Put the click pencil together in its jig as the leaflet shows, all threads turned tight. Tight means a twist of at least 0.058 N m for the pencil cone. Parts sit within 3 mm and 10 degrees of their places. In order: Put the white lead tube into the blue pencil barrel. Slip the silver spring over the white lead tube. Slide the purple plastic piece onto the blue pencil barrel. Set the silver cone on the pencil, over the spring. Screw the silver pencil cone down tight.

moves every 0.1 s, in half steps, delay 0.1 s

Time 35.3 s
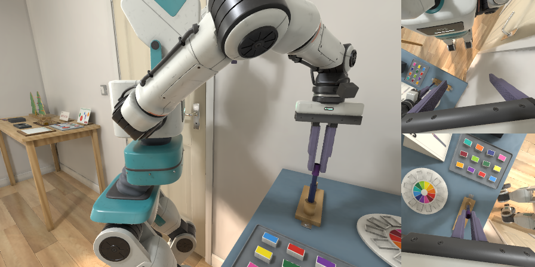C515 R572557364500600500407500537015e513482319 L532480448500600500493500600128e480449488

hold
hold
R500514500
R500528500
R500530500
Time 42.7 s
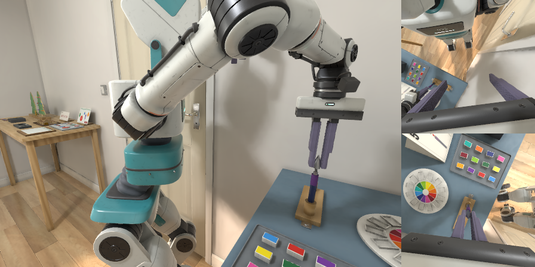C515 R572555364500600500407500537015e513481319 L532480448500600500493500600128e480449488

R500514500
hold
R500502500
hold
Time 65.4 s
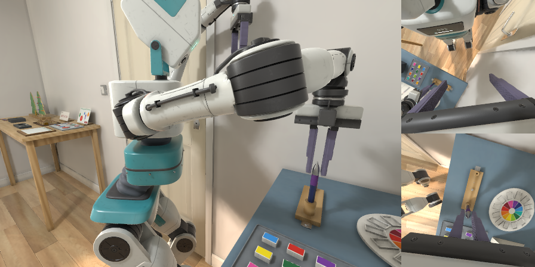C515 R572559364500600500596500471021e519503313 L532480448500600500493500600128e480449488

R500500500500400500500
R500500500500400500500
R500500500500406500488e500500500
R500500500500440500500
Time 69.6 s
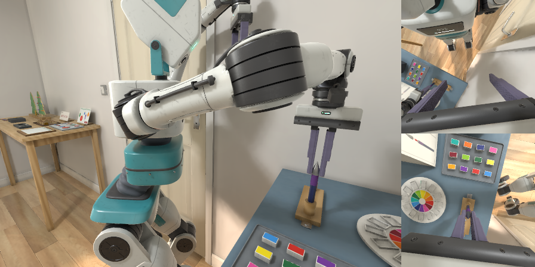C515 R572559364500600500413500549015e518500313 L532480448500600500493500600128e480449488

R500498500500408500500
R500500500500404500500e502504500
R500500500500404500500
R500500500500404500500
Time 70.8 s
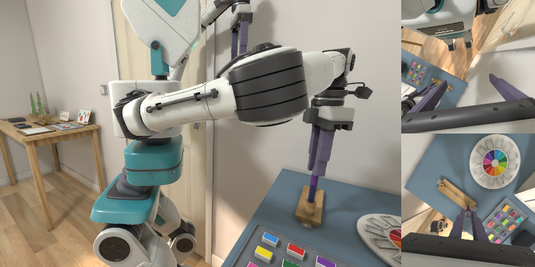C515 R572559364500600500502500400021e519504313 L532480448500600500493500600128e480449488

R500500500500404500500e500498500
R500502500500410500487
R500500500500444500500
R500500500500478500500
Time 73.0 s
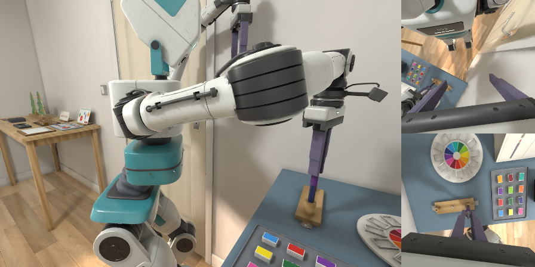C515 R572559364500600500418500442016e519504313 L532480448500600500493500600128e480449488

R500502500500592500500
R500500500500594500500
R500502500500592500500
R500502500500590500500
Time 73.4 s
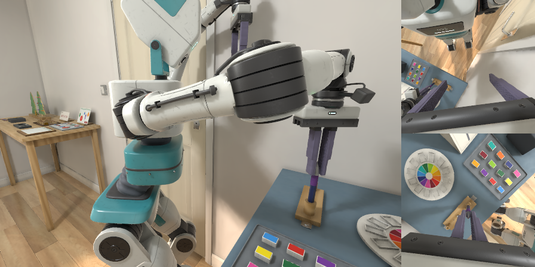C515 R572559364500600500400500510016e519503313 L532480448500600500493500600128e480449488

R500502500500564500500
R500502500500528500500
hold
hold
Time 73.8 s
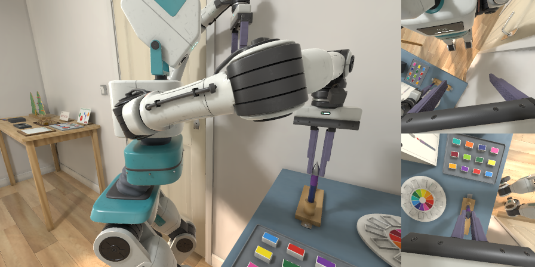C515 R572560364500600500415501553015e519502313 L532480448500600500493500600128e480449488

R500502500500500500525
hold
hold
hold
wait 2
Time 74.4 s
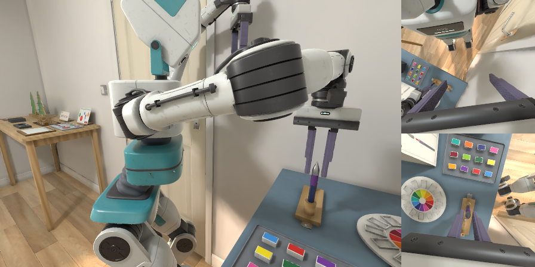C515 R572560364500600500415500553036e519502313 L532480448500600500493500600128e480449488

R500492500500498500500
R500474500500490500500
R500454500500480500500
R498436502500474500500
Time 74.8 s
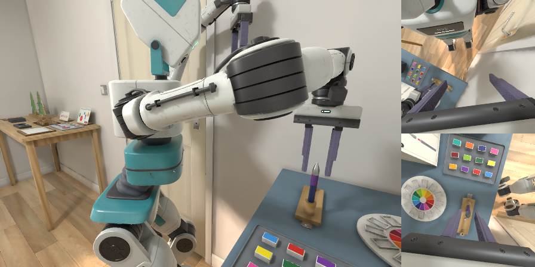C515 R572557364500600500414500551040e518502313 L532480448500600500493500600128e480449488

R492424504500470500500e494454514
R480420514500468500500e482434516
R468424521500468500500e476428517
R463442525500468502500e480448514
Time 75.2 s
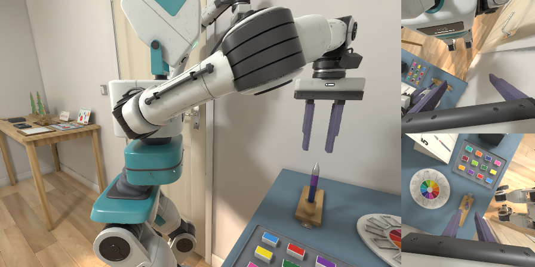C515 R570541366501600500405500530040e517492316 L532480448500600500493500600128e480449488

R465462523500472502500
R474478515500480500500
R484488512500488500500
R494494506
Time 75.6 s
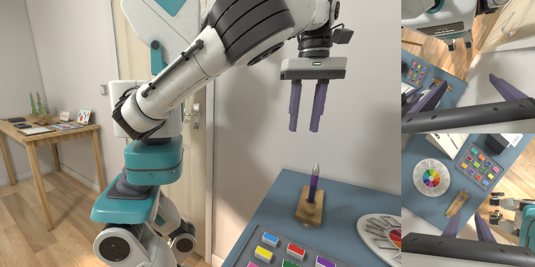C515 R563532370500600500400500510040e513484317 L532480448500600500493500600128e480449488

hold
R500500500
hold
hold
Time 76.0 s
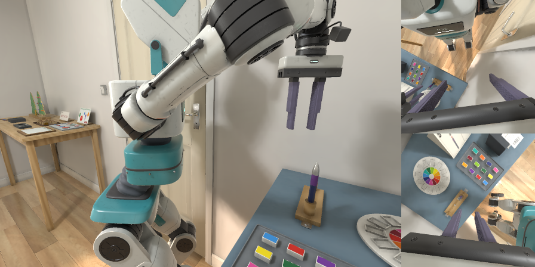C515 R562531371500600500400500508040e513484318 L532480448500600500493500600128e480449488

hold
hold
hold
hold
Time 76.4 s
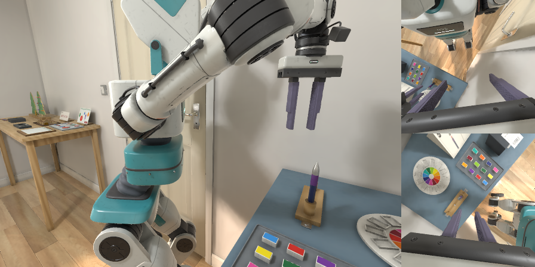C515 R562531371500600500400500508040e513484318 L532480448500600500493500600128e480449488

hold
hold
hold
hold
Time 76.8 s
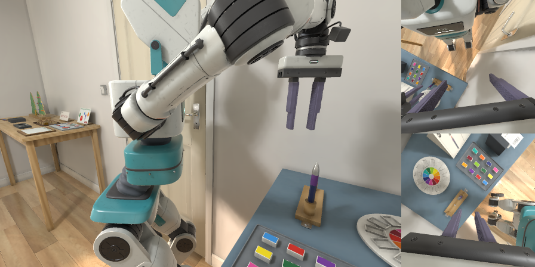C515 R562531371500600500400500508040e513484318 L532480448500600500493500600128e480449488

done
